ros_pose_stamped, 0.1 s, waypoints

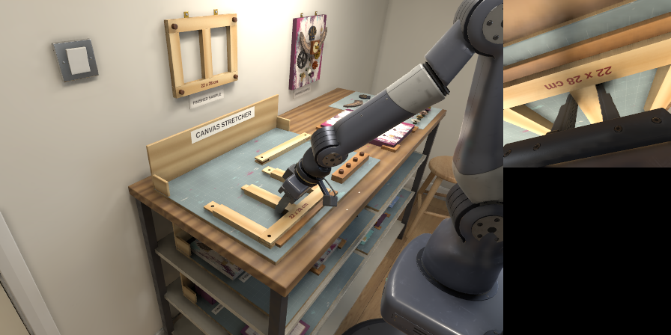R 453 129 30, 45 0 -89, -1 100 -1, 33. Base. Camera 80 702 535, 56 -66 -50, -76 -65 1
pose: {position: {x: 0.4526, y: 0.1286, z: 0.0303}, orientation: {x: -0.006, y: 0.973, z: -0.001, w: 0.231}}
gripper: {position: 0.0329}
base: {forward: 0.0000, left: 0.0000, turn_left: 0.000}

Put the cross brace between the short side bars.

pose: {position: {x: 0.4529, y: 0.1286, z: 0.0306}, orientation: {x: -0.005, y: 0.973, z: -0.002, w: 0.230}}
gripper: {position: 0.0439}
base: {forward: 0.0000, left: -0.0004, turn_left: 0.000}
